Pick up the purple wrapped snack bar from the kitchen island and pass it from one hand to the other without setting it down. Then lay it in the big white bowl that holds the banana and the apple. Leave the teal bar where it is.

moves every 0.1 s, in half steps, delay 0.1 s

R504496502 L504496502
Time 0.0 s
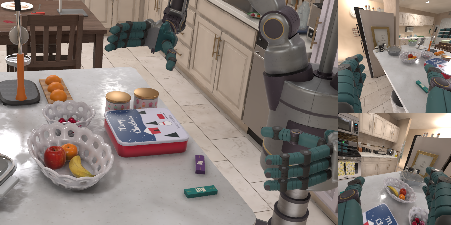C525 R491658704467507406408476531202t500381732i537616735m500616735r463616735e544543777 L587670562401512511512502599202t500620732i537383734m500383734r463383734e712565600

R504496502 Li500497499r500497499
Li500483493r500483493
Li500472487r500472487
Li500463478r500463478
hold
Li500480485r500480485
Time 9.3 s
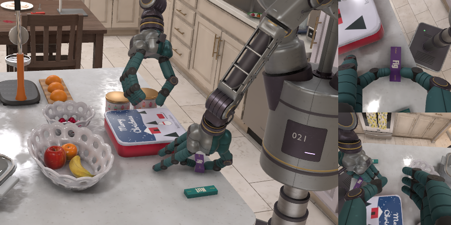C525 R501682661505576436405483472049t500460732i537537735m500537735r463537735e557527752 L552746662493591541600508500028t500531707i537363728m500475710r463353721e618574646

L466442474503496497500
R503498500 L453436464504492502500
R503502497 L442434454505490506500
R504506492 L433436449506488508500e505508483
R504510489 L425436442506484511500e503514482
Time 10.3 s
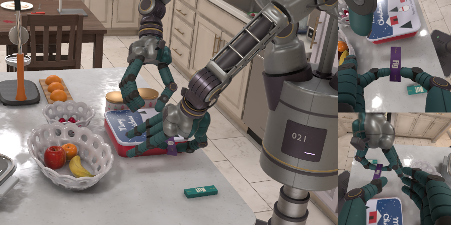C525 R501687657505576436405483472049t500460732i537537735m500537735r463537735e552530751 L521717640478587545597515518028t500531707i537364728m500475710r463366729e621574641

R504512489 L441452455504486512500
R505508491 L455464467503488510500
R505504496 L471474477502490509500
R504500499 L487484487
hold
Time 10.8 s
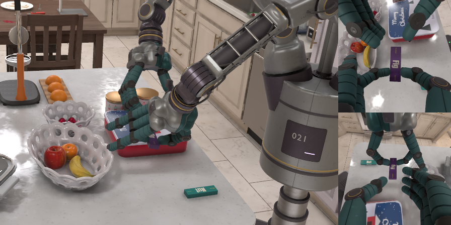C525 R501691654505576436406483472049t500460732i537537735m500537735r463537735e548532750 L506707630468583545593520529028t500531707i537364728m500475710r463366729e621579637

L501494502
R501496502
hold
hold
hold
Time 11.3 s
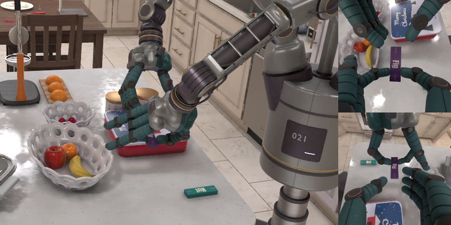C525 R501691654505576436405483472049t500460732i537537735m500537735r463537735e548533750 L505706629466583545593522530028t500531707i537364728m500475710r463366729e621578637

R504502499
R505508493
R507520487498500501500
R506526479497500503500
R507532477497500503500
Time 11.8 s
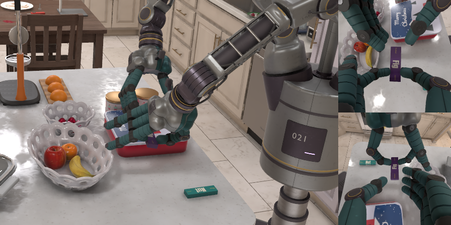C525 R502694652505576435406482472049t500460732i537538735m500538735r463538735e546534750 L505706629466583545593522530028t500531707i537364728m500475710r463366729e621578637

R505530478t500502500i500497500m500497500r500497500
R506524479t500503499i500498499m500498499r500498499
R506518482t500502500i500498500m500498500r500498500
R506510488t500503500i500498500m500498500r500498500
R503504495t500507498i500496499m500496499r500496499
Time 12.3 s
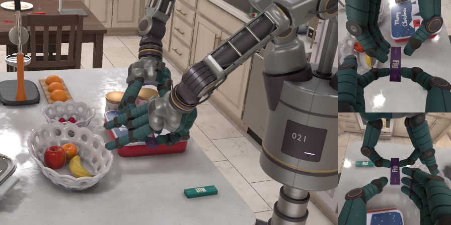C525 R502702646504576435406481472045t500462731i537535734m500535734r463535734e538541749 L505706629466583545593522530028t500531707i537364728m500475710r463366729e621578637

R503498497t500501500i500499500m500499500r500499500
R503496500t500498500i500501500m500501500r500501500
R504496502498500501500
Rt500501501i500498500m500498500r500498500
Rt500507501i500492501m500492501r500492501
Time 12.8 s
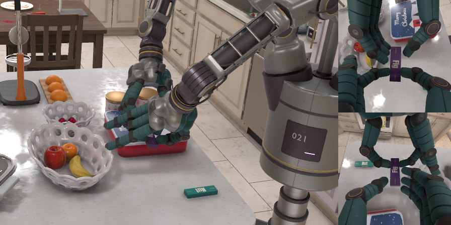C525 R502703645504575434406481472043t500463731i537534734m500534734r463534734e537542749 L505706629466583545593522530028t500531707i537364728m500475710r463366729e621578637

Rt500510501i500489501m500489501r500489501
Rt500507500i500494500m500494500r500494500
Rt500502499i500501499m500500499r500501499
Rt500507496i500500498m500497497r500500498
Rt500513494i500497497m500493496r500497497
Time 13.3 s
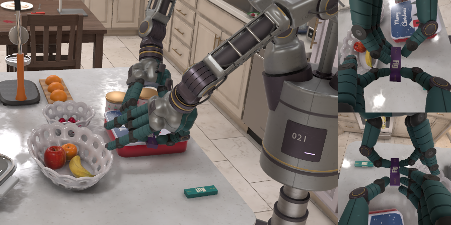C525 R502702645504575434406481473031t500470732i537527734m500530735r463527734e537542749 L505706629466583545593522530028t500531707i537364728m500475710r463366729e621578637

Ri500495498m500491497r500495498
Rt500513496i500494499m500488497r500494499
hold
Rm500487497
Ri500498500m500485496r500498500
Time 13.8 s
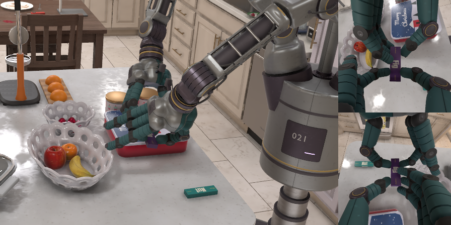C525 R502703645504575434406481473028t500475730i537520732m500531735r463520732e537542749 L505706629466583545593522530028t500531707i537364728m500475710r463366729e621578637

Rt500512496i500498500m500484496r500498500
hold
Ri500498500r500498500 Lt500495498i500497498m500507498r500496498
Lt500501500i500499500m500501500r500499500
Lm500499500
R503496500t500513496m500483495r500499500 Lt500502499m500499499
Lt500502499i500499500m500498499
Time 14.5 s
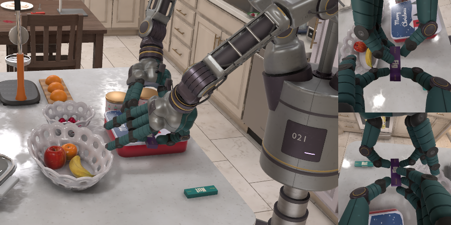C525 R502702645504575434406481473028t500475730i537517732m500532736r463517732e537542749 L505706629466583545593522530031t500533708i537364728m500473711r463367730e621578637

Lt500503500m500497500r500496497
Ri500499500m500480495r500499500 Lt500505501i500486491m500493500r500488493
Lt500503501i500483488r500481487
Li500487491m500496500r500472480
Li500485488r500479485
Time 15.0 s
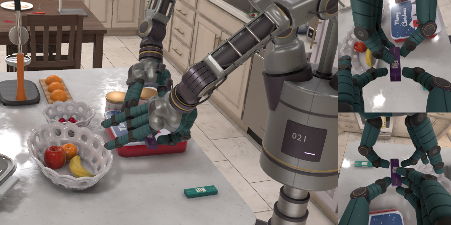C525 R502703645504575434406481472028t500476730i537517732m500532737r463516732e537542749 L505706629466583545593522530042t500537708i537350718m500467710r463360726e621578637

Rt500512496i500498500m500479493r500499500 L504494499t500503500i500491493m500497500
R503494503 L506488498i500492493r500493495
R502488506 L511478491t500502500i500495495r500494494
R500480510 L517466483499498498500i500496496r500493493
R492470512503502500500t500511496i500501500 L529456472499496496500t500503507m500494510r500492493e504484505
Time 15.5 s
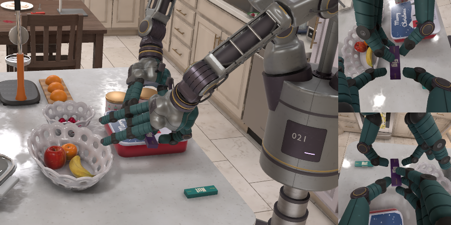C525 R502702646504575434406481472028t500476731i537515732m500532737r463515732e537541749 L506704628466583545593522530047t500539708i537338709m500464711r463342712e622577636

R478460508504506499500t500510497m500480493r500501500 L539448463500494490500t500510520m500489522
R458452496509512498500t500509497 L552446453500492484500t500513522m500490519
R441450481512518496500i500501500 L558446445501490479500t500513516m500493511
R432452470513526494500m500481494 L557454446500490477500m500492505
R430464467513532494500 L546464455499492480500t500505502
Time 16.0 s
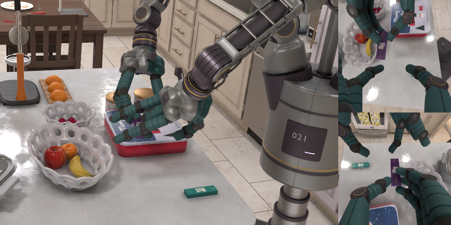C525 R492692645500579439403485481028t500475731i537516732m500531736r463516732e544535746 L517692616472586542592512538076t500554731i537336707m500450732r463335706e626569637

R435474468512536496500 L539474469501494482500
R442482470509540495500t500510497 L529482479501496486500
R448488470507544497500 L520486486501498492500
R452494472507546497500e500504449 L515492490501498494500t500501500
R456500474507546497500e498508447
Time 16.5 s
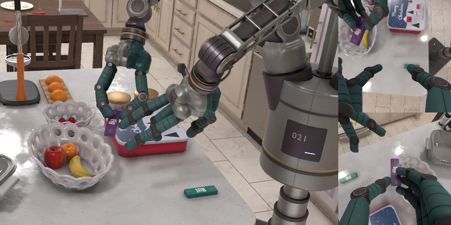C525 R475688638487585449401492513028t500475731i537516732m500531736r463516732e546533735 L524687609479589541591502542084t500557732i537336707m500445735r463335706e627569637

R458504477506546498500e499508439 L507496499500500497500
R464508478505546496500e505508427 L503496503
R465510479503548497500e510508414
R466514481505548496500e513512402 L504498502
R465518476505552496500e519518390
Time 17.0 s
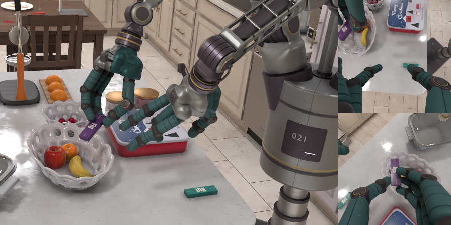C525 R464691633473588461414497551028t500475731i537516732m500531736r463516732e548534720 L525687609480589541590500543085t500558732i537336707m500445735r463335706e627569637

R464522478503556495500t500509497e523526376
R467528478502556496500e528534369
R469532481502552499500e529540368
R476538486503544500500e525546379
R481546490501534502500
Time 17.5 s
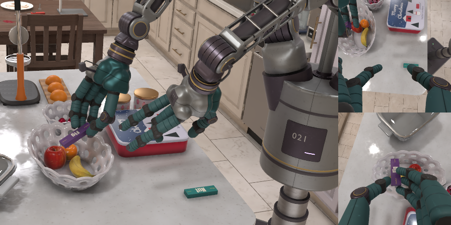C525 R455698628465591477446501584028t500475732i537516732m500531736r463516732e553540695 L525687609480589541590500543085t500558732i537336707m500445735r463335706e627569637

R489554493501522502500
R496562498501512502500 L503496503
R501562502
R504562505
R505554503
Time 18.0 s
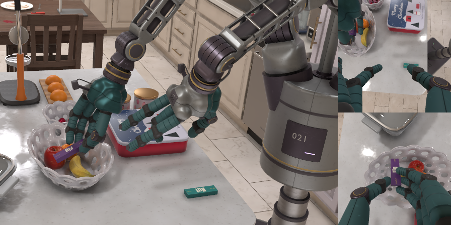C525 R452713626463591483458500591028t500475732i537516732m500531736r463516732e552550679 L525687609480589541590500543085t500558732i537336707m500445735r463335706e627569637

R505544503
R506528501
R505516503
R504504502
hold
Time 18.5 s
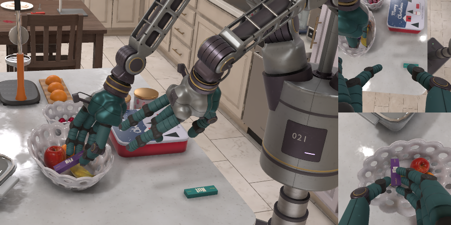C525 R452723626462591483458500591028t500475732i537516732m500531736r463516732e548556675 L525687609480589541590500543085t500558732i537336707m500445735r463335706e627569637

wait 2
R503496500
R503500503
R502502506
R503504507498500501500
R503504507
